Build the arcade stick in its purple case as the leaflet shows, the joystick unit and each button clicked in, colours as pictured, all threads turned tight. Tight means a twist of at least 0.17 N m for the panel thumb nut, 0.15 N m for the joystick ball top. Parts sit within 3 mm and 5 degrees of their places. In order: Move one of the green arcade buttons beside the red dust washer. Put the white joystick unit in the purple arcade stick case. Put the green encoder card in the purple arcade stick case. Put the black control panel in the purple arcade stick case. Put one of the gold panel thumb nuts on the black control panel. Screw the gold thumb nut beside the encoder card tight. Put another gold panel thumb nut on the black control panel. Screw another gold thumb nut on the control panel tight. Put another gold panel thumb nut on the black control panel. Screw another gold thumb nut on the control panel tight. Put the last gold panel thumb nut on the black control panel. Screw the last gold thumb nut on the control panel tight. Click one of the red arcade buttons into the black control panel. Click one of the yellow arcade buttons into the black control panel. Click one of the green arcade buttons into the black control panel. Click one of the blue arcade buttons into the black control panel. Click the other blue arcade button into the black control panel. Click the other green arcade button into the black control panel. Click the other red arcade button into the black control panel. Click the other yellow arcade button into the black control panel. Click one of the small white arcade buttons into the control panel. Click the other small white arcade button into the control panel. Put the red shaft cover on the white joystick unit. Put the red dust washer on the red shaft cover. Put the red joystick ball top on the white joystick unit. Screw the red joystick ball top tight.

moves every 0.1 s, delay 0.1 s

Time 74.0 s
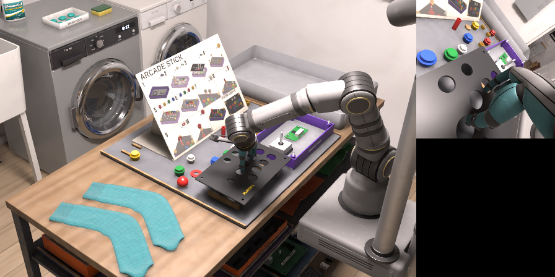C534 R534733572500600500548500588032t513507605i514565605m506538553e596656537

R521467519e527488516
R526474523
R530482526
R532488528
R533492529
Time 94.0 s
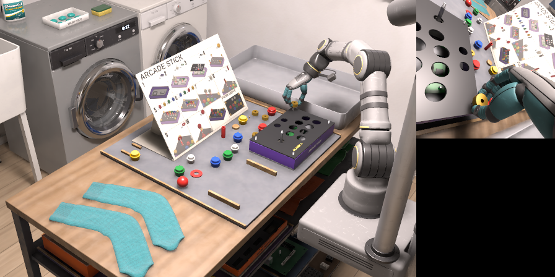C534 R579734659500600499402500481018t513523604i518554605m504553605e619666593

R498508500496500496500
R498509500
hold
R500503500
R500502500
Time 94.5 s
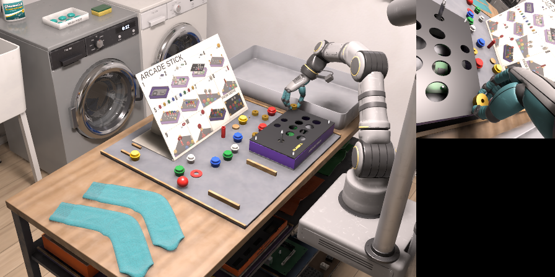C534 R579737659504600496402503481017t513523604i518553605m504553605e618667595

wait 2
R500502500500514500500
R500502501500528500500
R500502501500539499500
R501502501500541499500
R501502501500541500500
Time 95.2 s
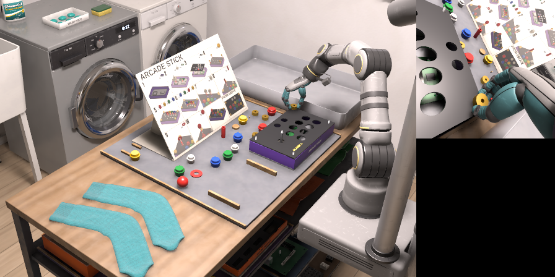C534 R579737659503600495402504519017t513523604i518553605m504553605e618661588

R501502501500541500500
R501502501500541500500
R501502501500542500500t503514496m500497499
R501501501500542500500
R502502501500542500500
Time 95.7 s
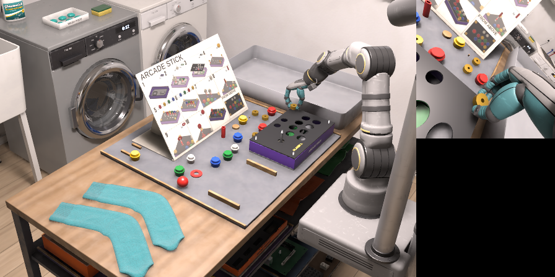C534 R579737659498600494436503577017t514523604i518554605m504553605e615655576

R502502501500541499500
R502502501500539499500t501510497i499493498
R501501501501527500500t500503500i499497500m500499500
R501501501501514500500t499499500i500501500m500501500
Rt500499500m500502500
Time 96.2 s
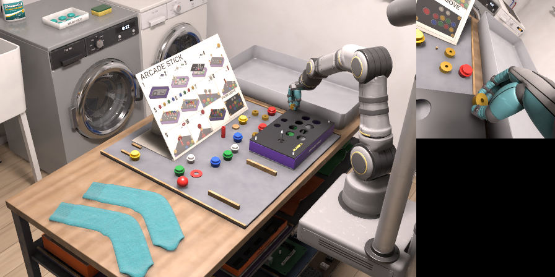C534 R579737659496600496473503596019t514522605i518554606m504553605e611653570

Rt500499500i500502500m500503500
Rt500498500i500502500m500503500
Rt500495500i500506500m500507500
Rt499495500
Rt499497500
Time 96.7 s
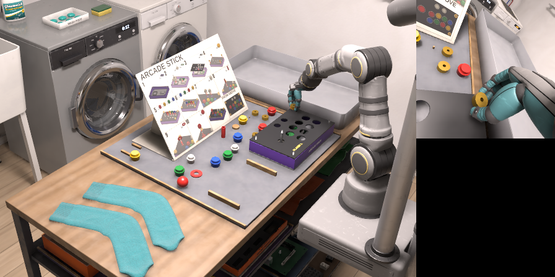C534 R579737659497600496474503596029t514518605i518560606m504560605e611653570

hold
Ri499501500
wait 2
R500500500498485499500
R499499501497469498500
R499499501496455497500
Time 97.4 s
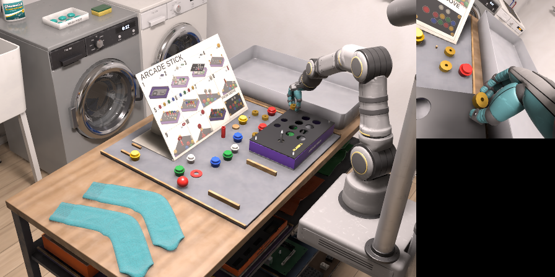C534 R580737659499600494460505591032t513517605i517562605m504561605e612654572

R497498501496445496500
R496498500497437495500
R497497500498432494500
R498497499499430493500
R498498498501430493500
